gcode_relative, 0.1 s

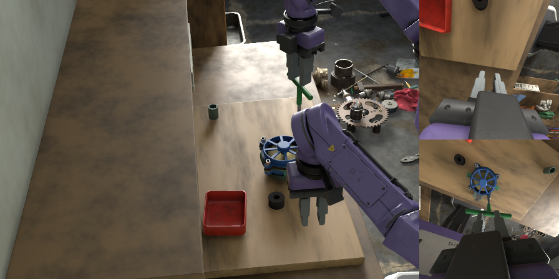R 411 -113 247, 0 0 -100, 63 -77 0, 24. L 416 201 131, 0 0 -100, -100 -5 0, 21. Base. Camera 538 1027 982, 6 -78 -62, -100 -1 -7

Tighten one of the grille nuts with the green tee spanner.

T1 G91 G1 X-0.1 Y-0.3 Z0.0 A0.0 B0.0 C11.8 S24.2
